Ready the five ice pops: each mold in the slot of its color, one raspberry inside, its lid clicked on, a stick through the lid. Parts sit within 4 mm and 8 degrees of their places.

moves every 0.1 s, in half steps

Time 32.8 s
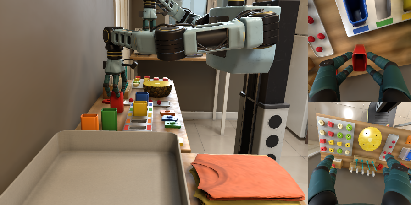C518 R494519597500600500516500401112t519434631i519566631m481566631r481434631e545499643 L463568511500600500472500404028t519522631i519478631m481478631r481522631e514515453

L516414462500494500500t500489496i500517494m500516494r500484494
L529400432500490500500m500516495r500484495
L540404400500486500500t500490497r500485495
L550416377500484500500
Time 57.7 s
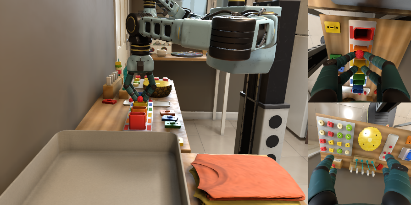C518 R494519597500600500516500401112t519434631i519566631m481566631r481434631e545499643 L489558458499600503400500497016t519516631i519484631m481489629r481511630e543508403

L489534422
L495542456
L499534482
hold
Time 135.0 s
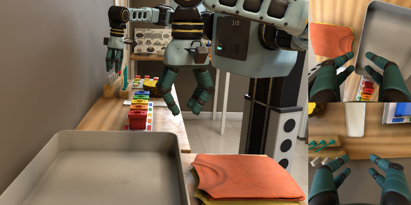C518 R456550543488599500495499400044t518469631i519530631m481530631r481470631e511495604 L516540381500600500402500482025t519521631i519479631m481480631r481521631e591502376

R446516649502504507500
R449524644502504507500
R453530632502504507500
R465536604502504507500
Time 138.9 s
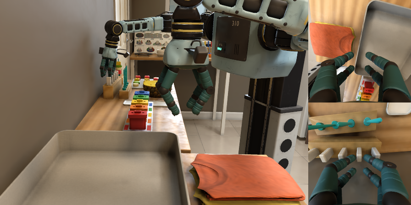C518 R444564575483598501491500400014t518485631i519515631m481515631r481485631e520503612 L516540381500600500402500482025t519521631i519479631m481480631r481521631e591503376

Rt500504500i500496500m500495500r500505500
R502496501t500504500i500496500m500496500r500504500
R502468501t500503499i500495498m500494498r500506498
R503434500t500508496i500486494m500487494r500513494
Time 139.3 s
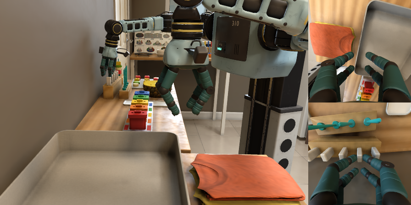C518 R444562575483598501491500400009t518488631i519513631m481509630r481491630e520502612 L516540381500600500402500482025t519521631i519479631m481480631r481521631e591503376

R503400500t500513493i500478489m500480489r500520489
R505382496t500514493i500478489m500482490r500518490e495472494
R510382480t500514494i500478489
R517394458
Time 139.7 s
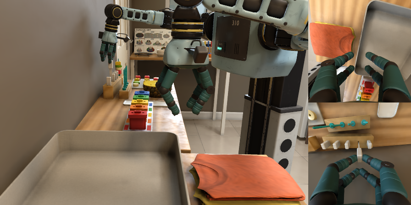C518 R445543573482598501492499400006t518489630i519512630m481505629r481495629e520499612 L516540382500600500402500482025t519521631i519479631m481480631r481521631e591502376

R529414422500498500500
R540430390500496500500
R549448367
R553460355498496499500e456460452
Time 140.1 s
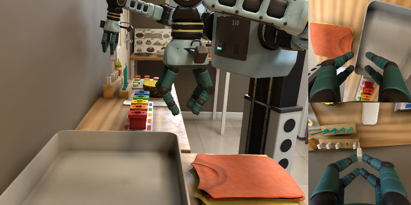C518 R451532556482598501493500400006t518489630i519512630m481505629r481495629e516494608 L516540381500600500402500482025t519521631i519479631m481480631r481521631e591502376

R554472351e452458444
R555478349498496499500e451456436
R558486349e449456424
R558490349498496499500e449456414
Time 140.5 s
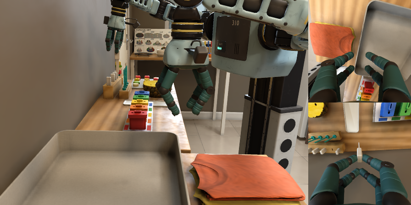C518 R458529534482598501494500400006t518489630i519512630m481505629r481495629e508487598 L516540381500600500402500482025t519521631i519479631m481480631r481521631e591502376

R557494348e451460406
R557498348496496499500e454464398
R557502348e458468389
R558504346496496499500e464472381
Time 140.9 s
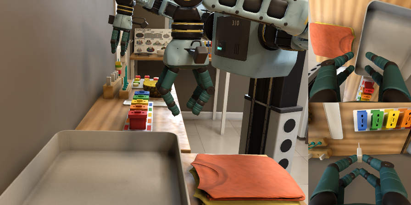C518 R468528506482598500496500400006t518489630i519512630m481505629r481495629e501480582 L516541381500600500402500482025t519521631i519479631m481480631r481521631e591502376

R557508348e470476373
R557512348497496500500e478484366
R557516348497496500500e486492362
R557522350e495500364
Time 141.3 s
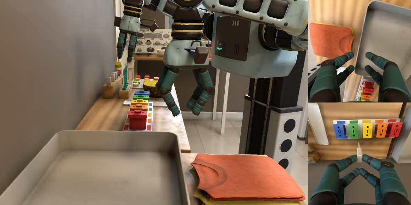C518 R477530481482598500498500400006t518489630i519512630m481505629r481495629e497477561 L516541381500600500402500482025t519521631i519479631m481480631r481521631e591502376

R553528360496496499500e503506370
R548534376496496499500
R534540411
R522542447
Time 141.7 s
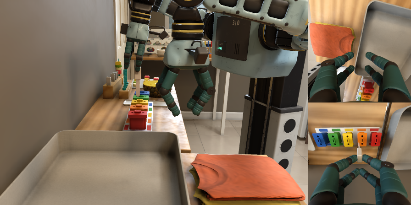C518 R484535462483599499500499400006t518489630i519512630m481505629r481495629e497478541 L516541381500600500402500482025t519521631i519479631m481480631r481521631e591502376

R511532476
R505518494497498500500
hold
R502502501
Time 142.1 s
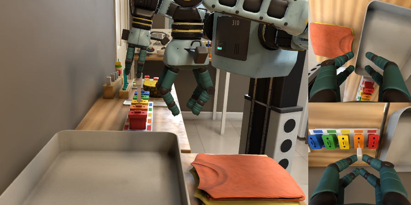C518 R485539460483598498500498400006t518489630i519512630m481505629r481495629e497480538 L516540381500600500402500482025t519521631i519479631m481480631r481521631e591502376

hold
hold
Ri500477488
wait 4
R501498506
hold
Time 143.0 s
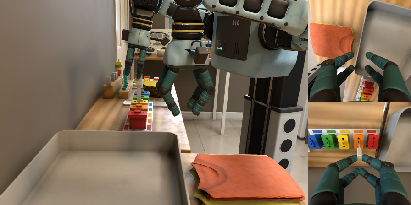C518 R485539460483598498500498400006t518489630i519512630m481505629r481495629e497480538 L516541381500600500402500482025t519521631i519479631m481480631r481521631e591502376

hold
hold
hold
R502504504499500502500
R502510507
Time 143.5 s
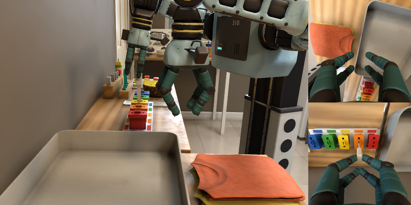C518 R485539460483598498500498400006t518489630i519512630m481505629r481495629e497480538 L516541381500600500402500482025t519521631i519479631m481480631r481521631e591502376

R502514507
R501516506
R502512504
hold
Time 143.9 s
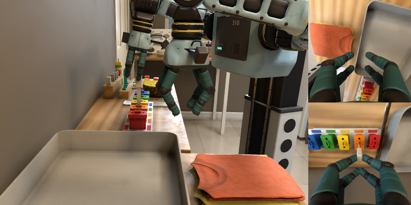C518 R485541461482598497500497400006t518489630i519511630m481505629r481495629e497481539 L516540381500600500402500482025t519521631i519479631m481480631r481521631e591502376

hold
hold
hold
R500488503
R500474503
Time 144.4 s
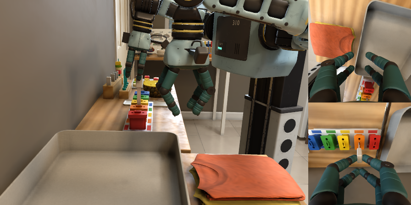C518 R485541461482598497500497400006t518489630i519511630m481505629r481495629e497481539 L516541381500600500402500482025t519521631i519479631m481480631r481521631e591502376

R502472501
hold
hold
hold
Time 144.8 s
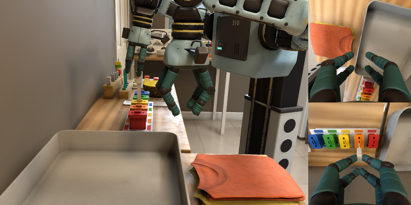C518 R485537461482598497500497400006t518489630i519511630m481505629r481495629e497480539 L516541381500600500402500482025t519521631i519479631m481480631r481521631e591502376

hold
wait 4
R502506501
R500514500
R500522500e500504493
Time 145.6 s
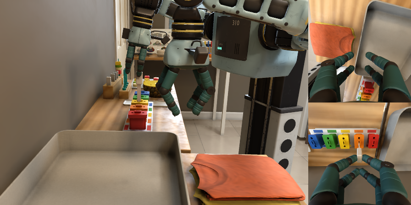C518 R485538460482598497500497400006t518489630i519511630m481505629r481495629e497480539 L516541381500600500402500482025t519521631i519479631m481480631r481521631e591502376

R502526501
hold
R502510504
hold
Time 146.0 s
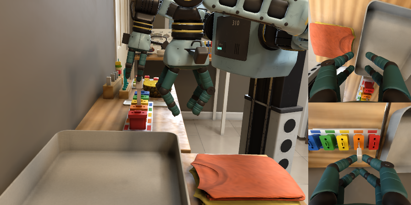C518 R485542460482598497500497400006t518489630i519511630m481505629r481495629e497481538 L516541381500600500402500482025t519521631i519479631m481480631r481521631e591502376

hold
hold
R500520503
R500542503
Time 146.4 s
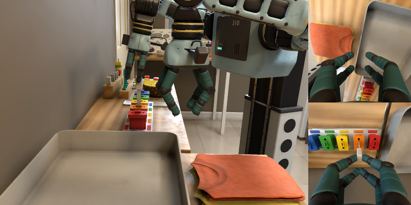C518 R485543460482598497500497400006t518489630i519511630m481505629r481495629e497481538 L516541381500600500402500482025t519521631i519479631m481480631r481521631e591502376

R500560503
R500562503
R503554502
R503540502
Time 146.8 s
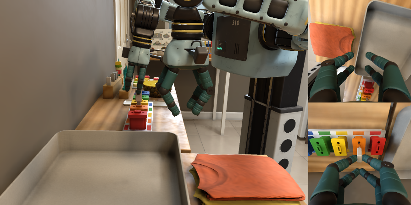C518 R485553460482598497500497400006t518489630i519511630m481505629r481495629e495485538 L516541381500600500402500482025t519521631i519479631m481480631r481521631e591502376

R503524502
hold
hold
R500500503
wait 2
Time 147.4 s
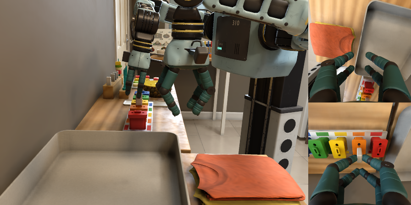C518 R485555460482598497500497400006t518489630i519511630m481505629r481495629e495487537 L516541381500600500402500482025t519521631i519479631m481480631r481521631e591502376

hold
Rt500510496i500482491m500487493r500513493
R500494503t500503499i500494498m500496498r500505498
R500474503t500499500i500501500m500501500r500499500
R500452507t500497500i500503500m500503500r500497500e506476505
R495444526t500497500i500503500m500503500r500496500
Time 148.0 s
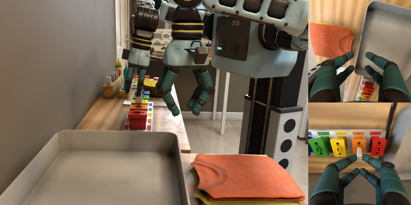C518 R485552460482598497501497400010t518487630i519514631m481507629r481493629e495486538 L516541381500600500402500482025t519521631i519479631m481480631r481521631e591502376

R489450554
R476462592500502500500m500504501r500496501
R466472625500504500500t500499500i500501500m500506501r500495501e492486614
R460482647t500498500i500501500m500506501r500494501e498494633
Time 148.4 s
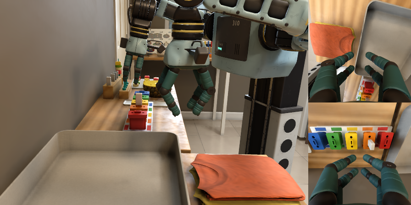C518 R481545472482598497500497400014t518485630i519515631m481511629r481489629e495482550 L516541381500600500402500482025t519521631i519479631m481480631r481521631e591502376

R458488656503504500500i500501500m500505501r500495501e507500640
R459494659503504500500m500503501e519510639
R459498659r500498501e528516636
R459500659503504500500t500500501
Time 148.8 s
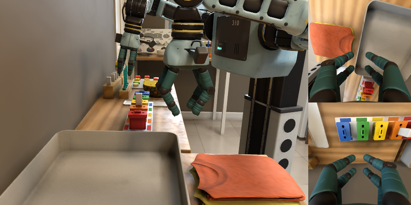C518 R475543494481598497498497400017t518483630i519516631m481516630r481484630e497482574 L516541381500600500402500482025t519521631i519479631m481480631r481521631e591502376

R459504659
R459506659i500501500
R459508659503504500500
R459508659
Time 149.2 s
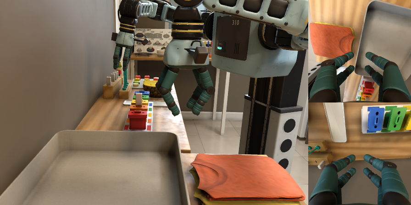C518 R468544519482598498497497400017t518483631i519517631m481516631r481483631e505489595 L516540381500600500402500482025t519521631i519479631m481480631r481521631e591502376

R459510659
R459512659503504500500
R459514659
R457518658504504501500
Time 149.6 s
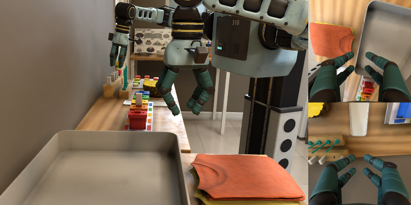C518 R460546548482598498495497400018t518483631i519517631m481516631r481483631e517497609 L516540381500600500402500482025t519521631i519479631m481480631r481521631e591502376

R457520658
R458524656504504501500
R460526657
R461532653503504500500
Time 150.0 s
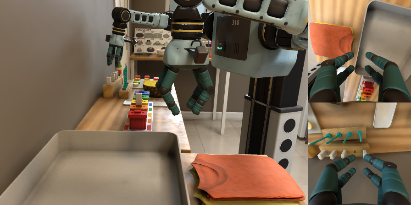C518 R452549573482598499493498400018t518483631i519517631m481516631r481483631e526502616 L516540381500600500402500482025t519521631i519479631m481480631r481521631e591502376

R463538642503504500500
R471544616
R479544584504502501500
R488532549504502501500
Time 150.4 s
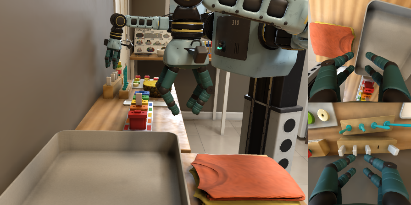C518 R447556593483598500492498400018t518483631i519517631m481516631r481483631e529504617 L516540382500600500402500482025t519521631i519479631m481480631r481521631e591502376

hold
hold
hold
hold
hold
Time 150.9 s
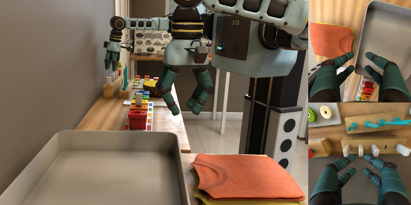C518 R446558596482598501491500400018t518483631i519517631m481516631r481483631e529505617 L516540382500600500402500482025t519521631i519479631m481480631r481521631e591502376

hold
hold
hold
R502498497
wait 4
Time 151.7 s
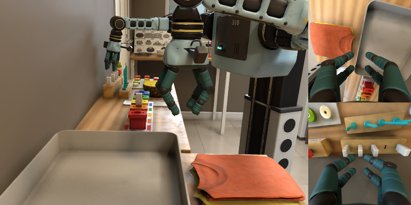C518 R446558595482598501491500400018t518483631i519517631m481516631r481483631e529505617 L516540382500600500402500482025t519521631i519479631m481480631r481521631e591502376

R502512494
R500524493
R500530493
R501528496
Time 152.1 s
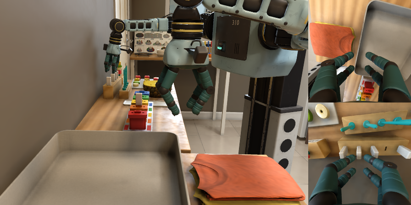C518 R445562594482598502491500400018t518483631i519517631m481516631r481483631e528505617 L516540381500600500402500482025t519521631i519479631m481480631r481521631e591502376

hold
hold
hold
hold
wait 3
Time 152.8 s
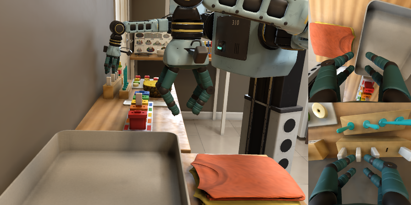C518 R446564594482598501491500400018t518483631i519517631m481516631r481483631e528505617 L516540381500600500402500482025t519521631i519479631m481480631r481521631e591502376

R503500502t500506499i500496500m500496500r500505500
R503502502
R503502502t500505500i500496500m500496500r500505500
R502496501t500499500i500496500m500496500r500504500
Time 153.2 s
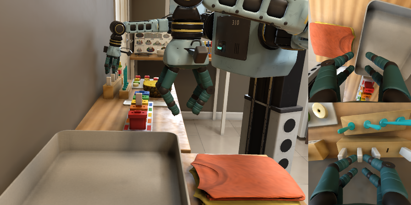C518 R446564595482598501491500400010t518488631i519514631m481513631r481488631e528505617 L516540382500600500402500482025t519521631i519479631m481480631r481521631e591502376

R502466501t500502499i500497499m500497499r500504499
R503432500t500508496i500488495m500489495r500512495
R503396500t500515493i500481490m500481490r500519490
R505374496t500515493i500478489m500481490r500518489
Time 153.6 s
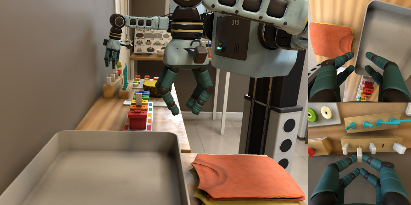C518 R446553595482598501491500400006t518489630i519512630m481506628r481495628e529504617 L516540382500600500402500482025t519521631i519479631m481480631r481521631e591502376

R512370477
R524382451500498500500r500516491
R540402417
R552422387498496499500
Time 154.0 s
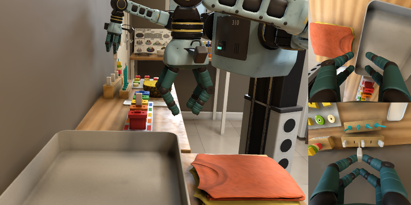C518 R449534586482598501492500400006t518490630i519512630m481506628r481495628e527502616 L516540382500600500402500482025t519521631i519479631m481480631r481521631e591502376

R559444367498496499500
R565460356498496499500
R569474352498496499500e466470475
R570484350498496499500e460466470
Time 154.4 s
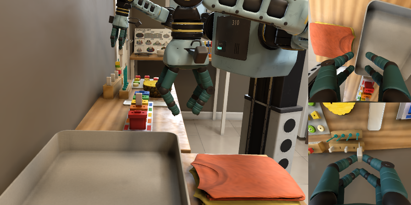C518 R459528563482598501494499400006t518490630i519512630m481506628r481495628e523499614 L516540381500600500402500482025t519521631i519479631m481480631r481521631e591502376

R570492350498496499500
R570498350498496499500
R568504349497496498500
R568510349497496498500
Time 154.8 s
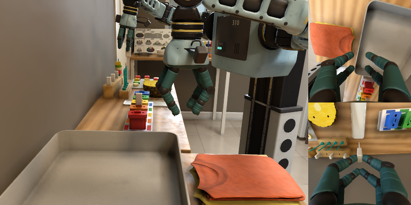C518 R469527542481598501496500400006t518490630i519512630m481506628r481495628e515493607 L516540381500600500402500482025t519521631i519479631m481480631r481521631e591502376

R568516349496494499500e436460419
R569524352e437460410
R567534360496494499500e442466407
R561542376
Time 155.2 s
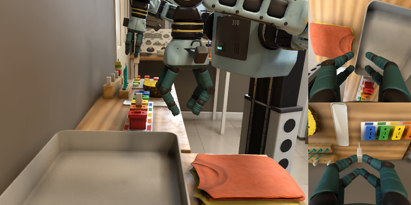C518 R480531515481598499498499400006t518490630i519512630m481506628r481495628e504486593 L516540381500600500402500482025t519521631i519479631m481480631r481521631e591502376

R546548409
R529548444
R516536475
hold
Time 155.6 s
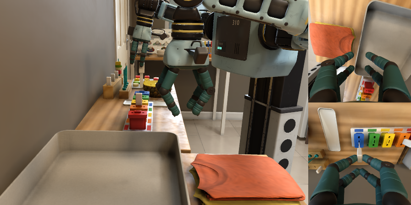C518 R485538505482598498499498400006t518490630i519512630m481506628r481495628e499486583 L516541381500600500402500482025t519521631i519479631m481480631r481521631e591502376

hold
hold
hold
R502500501
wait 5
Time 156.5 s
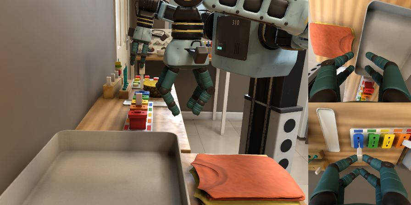C518 R485539505482598498499498400006t518490630i519512630m481506628r481495628e499486583 L516541381500600500402500482025t519521631i519479631m481480631r481521631e591502376

R500500503
hold
R502500504
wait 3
R502504504500498500500
R504510505
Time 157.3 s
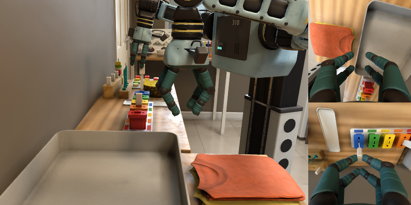C518 R485539505482598498500498400006t518490630i519512630m481506628r481495628e499486583 L516541381500600500402500482025t519521631i519479631m481480631r481521631e591502376

R504516505
R503518502
hold
hold
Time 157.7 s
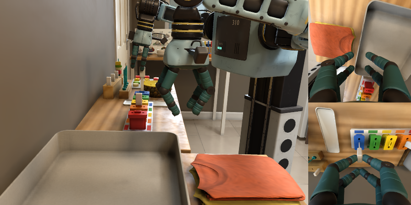C518 R485542506482598498500498400006t518490630i519512630m481506628r481495628e499487584 L516540381500600500402500482025t519521631i519479631m481480631r481521631e591502376

hold
hold
R500522503
R500544503
R502560501
